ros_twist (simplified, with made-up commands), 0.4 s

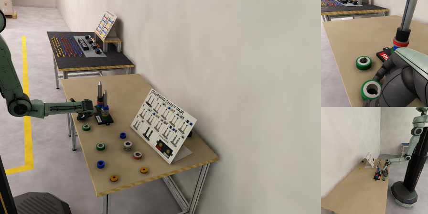R 518 -33 23, -5 52 -85, 99 10 0, 26, tips 19 24 148, 20 86 150, 8 53 85, -13 48 76. Base. Camera -476 -1008 947, 80 33 -51, 45 -89 13

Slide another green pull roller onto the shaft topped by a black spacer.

twist: {linear: {x: 0.031, y: -0.007, z: 0.150}, angular: {x: -0.04, y: -0.01, z: -0.50}}
gripper: {position: 0.011}
thumb: {thumb_x: 0.000, thumb_y: 0.000, thumb_z: 0.000}
index: {index_x: 0.000, index_y: 0.000, index_z: 0.000}
middle: {middle_x: 0.000, middle_y: 0.000, middle_z: -0.010}
ring: {ring_x: 0.000, ring_y: 0.001, ring_z: -0.007}
cmd_vel: {linear: {x: 0.000, y: 0.000}, angular: {z: 0.000}}
